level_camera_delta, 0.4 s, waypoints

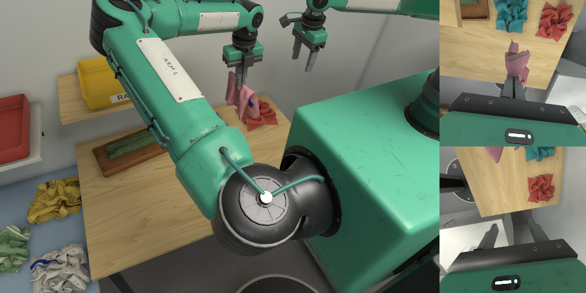R 275 522 849, -1 100 1, -39 -2 92, 68. L 69 545 769, -1 100 -1, 93 2 37, 2. Base. Camera 921, 0 74 67, 100 -1 0

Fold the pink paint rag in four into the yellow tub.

R489500499500500499500 L489502500500500499498 B501501501
